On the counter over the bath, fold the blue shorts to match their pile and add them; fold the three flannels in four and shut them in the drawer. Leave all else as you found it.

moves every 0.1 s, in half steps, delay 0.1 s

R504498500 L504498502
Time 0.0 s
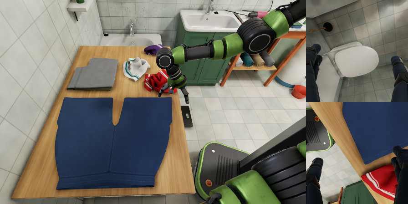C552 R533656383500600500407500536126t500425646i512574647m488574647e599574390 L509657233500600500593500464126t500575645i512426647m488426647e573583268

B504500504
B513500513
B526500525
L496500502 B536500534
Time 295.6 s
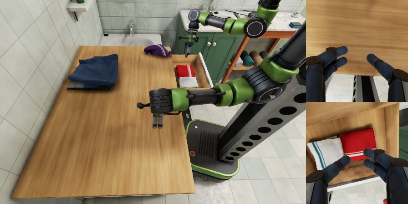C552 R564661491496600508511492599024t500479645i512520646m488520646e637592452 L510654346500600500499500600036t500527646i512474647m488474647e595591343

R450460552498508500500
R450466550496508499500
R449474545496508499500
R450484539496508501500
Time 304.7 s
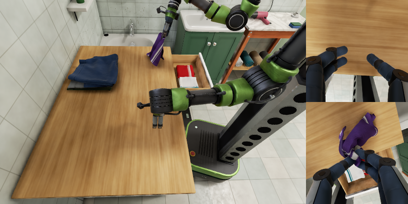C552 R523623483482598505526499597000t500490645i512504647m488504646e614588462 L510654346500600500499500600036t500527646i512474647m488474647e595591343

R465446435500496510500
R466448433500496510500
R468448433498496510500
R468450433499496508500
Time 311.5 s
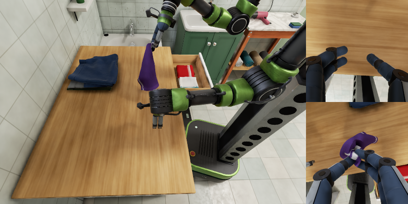C552 R507603419469595499510505599000t500490645i512504647m488504646e604586447 L510654346500600500499500600036t500527646i512474647m488474647e595591343

R540526534501500494500
R538524534501500494500
R538524534501500494500
R537522531501500494500
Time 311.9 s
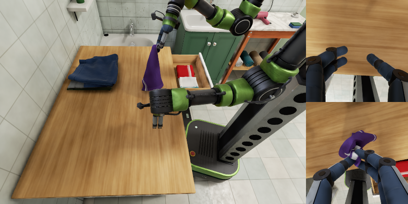C552 R514608425472596499511504599000t500490645i512504647m488504646e610588449 L510654346500600500499500600036t500527646i512474647m488474647e595591343

R535522529
R531518528501500496500
R532518526501500496500
R528514524501500496500
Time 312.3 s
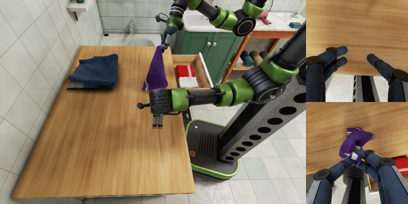C552 R519612430475597500511503599000t500490645i512504646m488504646e615589450 L510654346500600500499500600036t500527646i512474647m488474647e595591343

R527512521499500496500
R523510519
R517508515500500498500
R512506510500500498500
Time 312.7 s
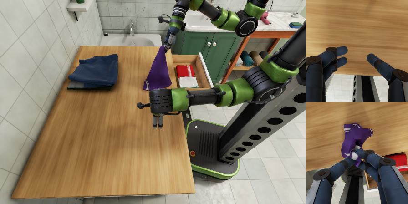C552 R523614433477597499511503599000t500490645i512504646m488504646e619590451 L510654346500600500499500600036t500527646i512474647m488474647e595591343

hold
hold
hold
hold
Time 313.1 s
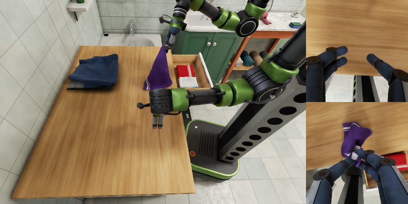C552 R524615434478597499511503599000t500490645i512504646m488504646e620590451 L510654346500600500499500600036t500527646i512474647m488474647e595591343

hold
hold
hold
hold
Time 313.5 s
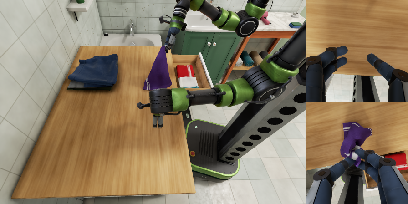C552 R524615434478598499511503599000t500490645i512504646m488504646e620590451 L510654346500600500499500600036t500527646i512474647m488474647e595591343

hold
hold
hold
R500504500
R496510499
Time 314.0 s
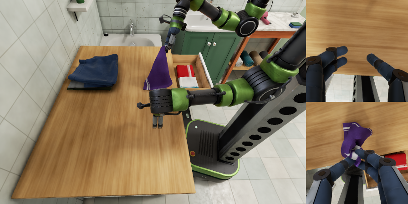C552 R524615434478597499511503599000t500490645i512504646m488504646e620590451 L510654346500600500499500600036t500527646i512474647m488474647e595591343

R492516499
R488520500500498500500
R486522501
R483524503500498498500
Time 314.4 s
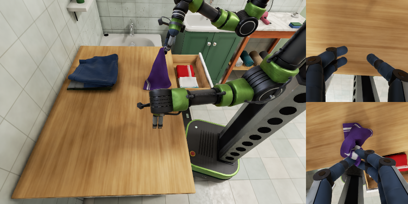C552 R523617434478598499511503599000t500490645i512504646m488504646e619590451 L510654346500600500499500600036t500527646i512474647m488474647e595591343

R479524502
R477526502502498498500
R473526503
R471526505500496498500
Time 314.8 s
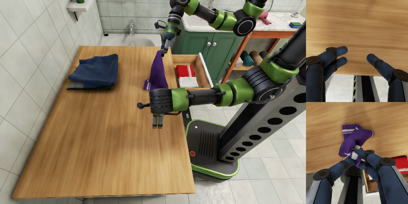C552 R519622434479598500510503600000t500490645i512504646m488504646e616590451 L510654346500600500499500600036t500527646i512474647m488474647e595591343

R466522506
R466522508500496498500
R466522510500496500500
R468524510502496500500
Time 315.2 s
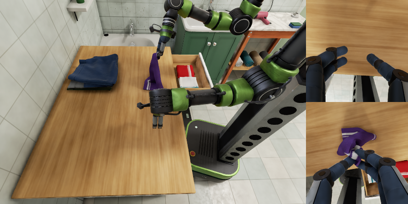C552 R513626435480598499508502600000t500490645i512504646m488504646e611588452 L510654346500600500499500600036t500527646i512474647m488474647e595591343

R470524511500496500500
R472524509502496498500
R474522509500494498500
R478522510
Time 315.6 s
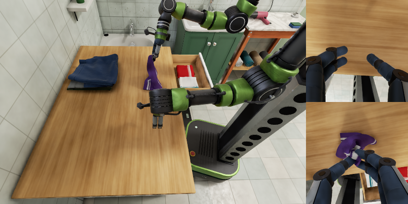C552 R507631437481598500505501600000t500490645i512504646m488504646e605586452 L510654346500600500499500600036t500527646i512474647m488474647e595591343

R480518510500496500500
R484518509502496500500
R486514508502496500500
R488512508
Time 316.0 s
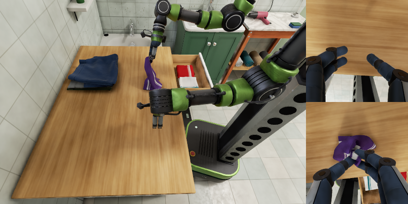C552 R503634438482598500503501600000t500490645i512504646m488504646e600584453 L510654346500600500499500600036t500527646i512474647m488474647e595591343

R493506505500498500500
hold
R502498502500498500500
hold
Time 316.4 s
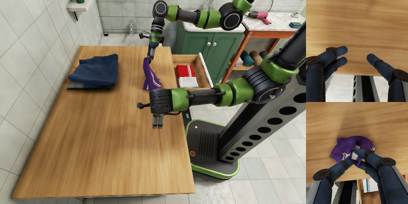C552 R501636439482598500501500600000t500490645i512504646m488504646e598583453 L510654346500600500499500600036t500527646i512474647m488474647e595591343

hold
R502500500
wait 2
R502504502
R501510504
R501516506
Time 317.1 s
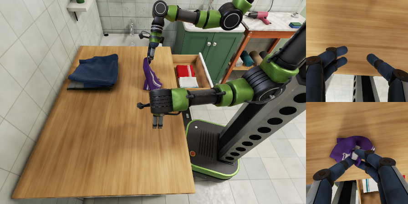C552 R501637439482598500501500600000t500490645i512504646m488504646e598583453 L510654346500600500499500600036t500527646i512474647m488474647e595591343

R500520508500498500500
R500524512
R499526514500496498500
R499528516
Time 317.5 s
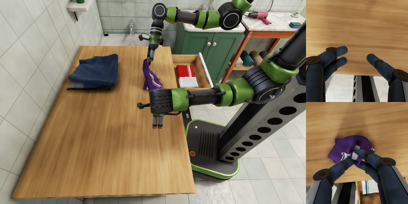C552 R501640441482598500500500600000t500490645i512504646m488504646e597583453 L510654346500600500499500600036t500527646i512474647m488474647e595591343

R501528518500496500500
R502528523500494500500
R501528527502492500500
R502528531502490500500
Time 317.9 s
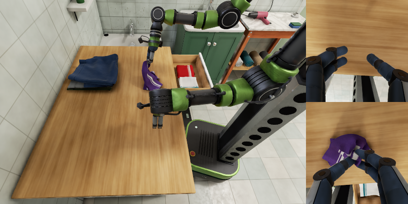C552 R501645444483599499498500600000t500490645i512504646m488504646e596582455 L510654346500600500499500600036t500527646i512474647m488474647e595591343

R504528533502490500500
R506526536502488500500
R505524538502488500500
R505520540502488500500
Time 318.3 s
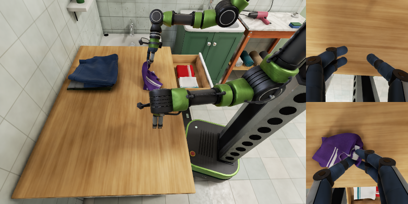C552 R501650449483599499492499600000t500490645i512504646m488504646e594581457 L510654346500600500499500600036t500527646i512474647m488474647e595591343

R505520538504490501500t500524487
R508518536504490501500
R508516534504490501500
R508512532504492501500
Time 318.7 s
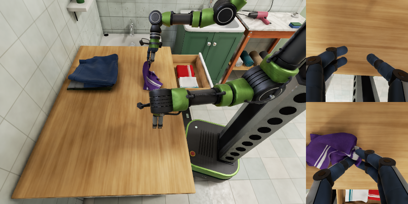C552 R501654455483599500485497599000t500490645i512504646m488504646e592580459 L510654346500600500499500600036t500527646i512474647m488474647e595591343

R508510532504492499500
R509510528504494499500
R507508526504494501500
R508506522504494501500
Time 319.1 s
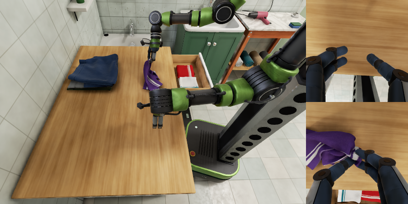C552 R502656461483599501480495598000t500490645i512504646m488503646e591579461 L510654346500600500499500600036t500527646i512474647m488474647e595591343

R507506518504496501500
R506502511
hold
hold
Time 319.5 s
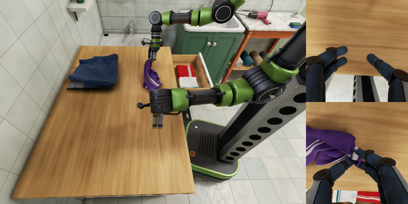C552 R503658464483598503478493597000t500490645i512504646m488503646e591579462 L510654346500600500499500600036t500527646i512474647m488474647e595591343

hold
L503498507t500498500i500502500m500502500
L503496515500498500500t500497499
L504496523500496500500t500489497i500508498m500507498
L504496531500494500500t500497499i500502499m500502499
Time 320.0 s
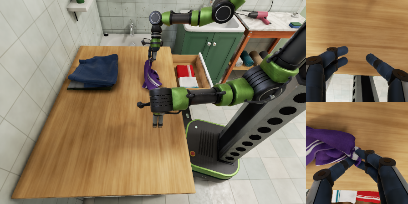C552 R503658464483598503478493597000t500490645i512504646m488503646e591579462 L510654347500600500499500600032t500525645i512476647m488476646e596591343

L507496538500494500500t500491497i500507498m500507498
L508496544500494500500t500502501i500499501m500500501
L507496550500492500500t500498500i500502500m500501500
L508496556502490500500t500504502i500497501m500497501
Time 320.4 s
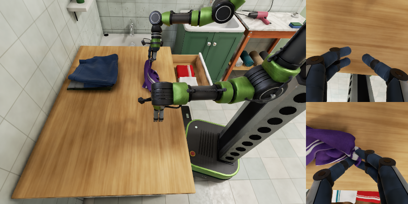C552 R503658464483598503478493597000t500490645i512504646m488503646e591579462 L511653354500600499495501600022t500519644i512480646m488480646e597592344

L507496562502488500500i500499501m500499501
L508496569502488500500
L509496573500486500500
L510496575500486500500
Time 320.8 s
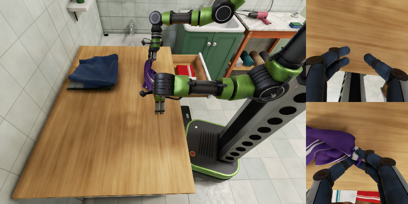C552 R503658464483598503478493597000t500490645i512504646m488503646e591579462 L512653364500600500488500599026t500522645i512479647m488479647e600592345

L510498579500484502500
L509498581502484502500
L509498583502484502500
L510498585502482500500
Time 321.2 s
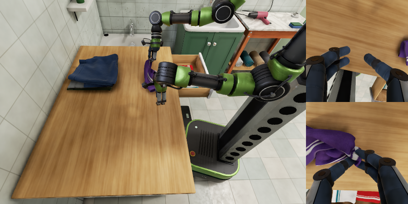C552 R503658464483598503478493597000t500490645i512504646m488503646e591579462 L513653378500600500479500598026t500522645i512479647m488479647e602592346

L510500587500482500500
L510502589500480500500
L510504589502480500500
L510506587502478500500
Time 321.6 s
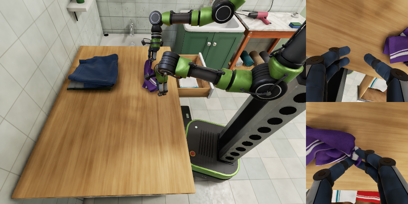C552 R503658464483598503478493597000t500490645i512504646m488503646e591579462 L515653393500600499468501595026t500522645i512479647m488479647e602592347

L511510583502478500500
L512512579500480500500
L508514575500482502500
L508514569502484502500
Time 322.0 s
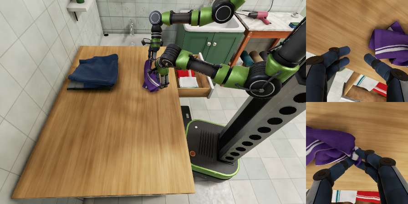C552 R503658464483598503478493597000t500490645i512504646m488503646e591579462 L516655407501600499456501590026t500522645i512479647m488479647e599592349

L505516560502486500500
L507518552502488500500
L504522545500490500500
L503526537500492500500
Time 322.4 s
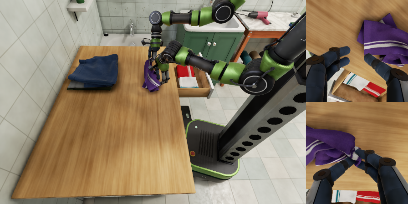C552 R503658464483598503478493597000t500490645i512504646m488503646e591579462 L517658418500600500449500586026t500522645i512479647m488479647e596591353

L502528531500494500500
L501528525502494500500
L502524521
L503518515
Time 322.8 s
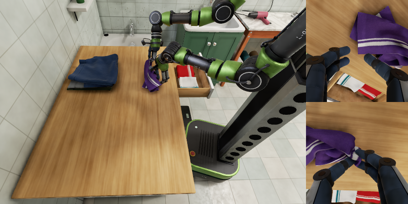C552 R503658464483598503478493597000t500490645i512504646m488503646e591579462 L517663423501600500446500584026t500522645i512479647m488479647e594591356

L502510509500498502500
hold
hold
hold
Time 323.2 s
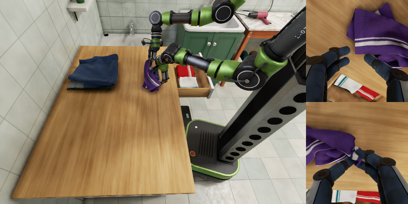C552 R503658464483598503478493597000t500490645i512504646m488503646e591579462 L517665425500600500445500583026t500522645i512479647m488479647e593590357

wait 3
L500500498
hold
hold
L502498498
hold
hold
L502502498
L502506498
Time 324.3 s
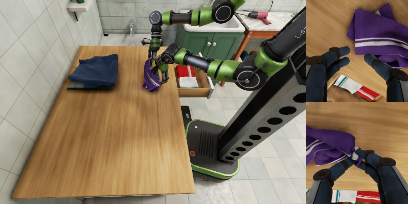C552 R503658464483598503478493597000t500490645i512504646m488503646e591579462 L517665425500600500445500583026t500522645i512479647m488479647e593590357

L502514500
L502518500
L504522503
L504526501500498500500
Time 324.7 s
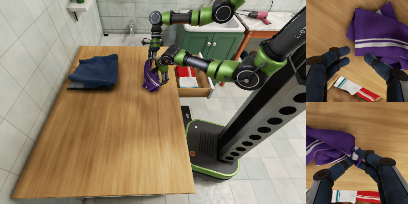C552 R503658464483598503478493597000t500490645i512504646m488503646e591579462 L517668425500600500445500583026t500522645i512479647m488479647e592590357

L504528501
L504530501
L504526501
L504524501
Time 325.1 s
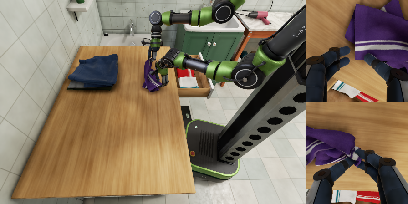C552 R503658464483598503478493597000t500490645i512504646m488503646e591579462 L518673425500600500444500583026t500522645i512479647m488479647e591590358

L502518500
L502514500
hold
hold
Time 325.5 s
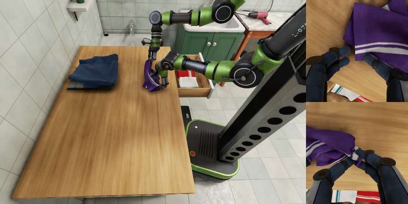C552 R503658464483598503478493597000t500490645i512504646m488503646e591579462 L518676426500600500444500583026t500522645i512479647m488479647e590590359

hold
L502500498500498498500
L502502498
Lt500501501
L502504500500500500500
